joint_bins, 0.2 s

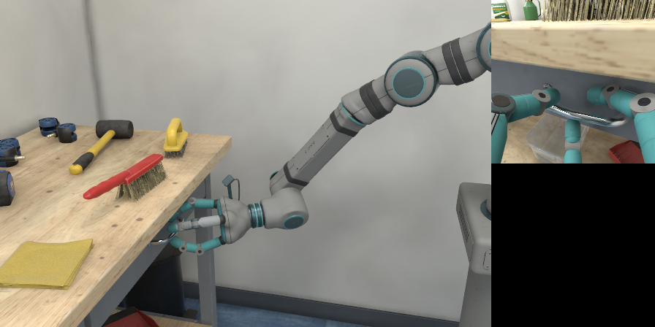R joints 103 28 76 38 133 57 -31, 71 -754 803, 42 -90 -8, -79 -32 -53, 41, tips 0 -29 179, 27 16 179, -27 15 179. Camera 1055 -302 1394, -89 -25 -37, -26 96 -2

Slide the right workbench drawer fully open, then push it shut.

127 129 128 127 128 127 128 44 128 130 128 127 128 128 130 128 128
